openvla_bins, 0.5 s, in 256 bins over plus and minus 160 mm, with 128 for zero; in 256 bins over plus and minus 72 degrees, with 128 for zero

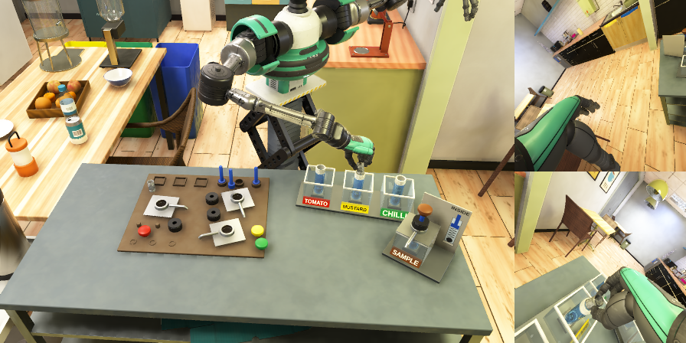R 321 -21 1311, 20 73 65, 96 -28 2, 8, tips 15 31 124, 16 63 125, 6 45 63, -10 42 56, -22 41 51. L 682 -555 1477, 1 77 64, -65 -48 59, 96, tips 15 12 123, 21 -106 124, 4 -106 125, -13 -107 122, -28 -104 102. Base. Camera 985, -1 -77 -64

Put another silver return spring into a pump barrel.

131 133 133 125 119 139 0 128 128 128 128 128 128 128 128 128 128 128 128 128 128 128 128 128 128 128 128 128 255 128 128 128 128 128 128 128 128 128 128 128 128 128 128 128 128 128 128
